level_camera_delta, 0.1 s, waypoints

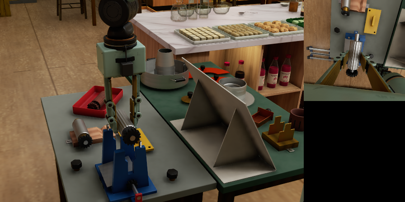R -79 542 989, 1 100 0, 94 -1 35, 46. Base. Camera 756, 0 43 90, 100 -1 0

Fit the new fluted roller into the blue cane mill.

R499511499499500501487 B500500500
